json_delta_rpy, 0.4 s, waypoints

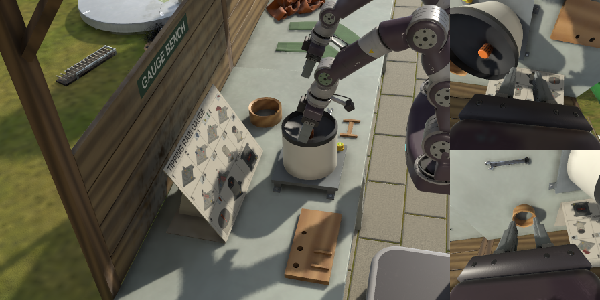R 490 -178 227, 34 1 -94, -3 100 0, 35. L 433 163 234, 30 -1 -96, 2 100 0, 36. Base. Camera 178 1436 1274, 29 -71 -64, -95 -29 -11

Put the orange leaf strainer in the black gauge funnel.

{"right": {"position": {"x": -0.1, "y": -0.2, "z": 0.0}}, "left": {"position": {"x": 3.5, "y": 41.8, "z": 2.1}, "rotation": {"roll": 0.5, "pitch": 0.2, "yaw": 4.7}}}
